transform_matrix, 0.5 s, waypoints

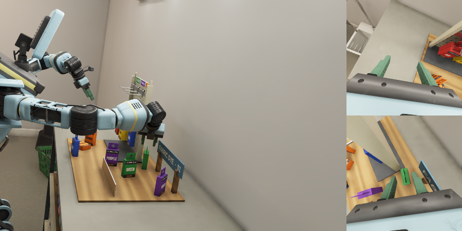R 661 -334 979, 23 53 -82, 91 -41 -1, 42. L 516 214 1069, 57 3 -82, 5 -100 0, 72. Base. Camera -9 -1672 1420, 49 85 -19, 87 -46 17
right matrix: 0.339 0.913 0.228 0.661 0.743 -0.408 0.530 -0.334 0.577 -0.010 -0.816 0.979; gripper: 0.042
left matrix: 0.820 0.047 0.570 0.516 0.037 -0.999 0.028 0.214 0.571 -0.002 -0.821 1.069; gripper: 0.072
base: 0.000 0.000 0.000

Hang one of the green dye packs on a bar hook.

right matrix: 0.340 0.911 0.233 0.660 0.744 -0.412 0.526 -0.334 0.575 -0.006 -0.818 0.956; gripper: 0.039
left matrix: 0.820 0.047 0.570 0.516 0.038 -0.999 0.028 0.214 0.571 -0.001 -0.821 1.069
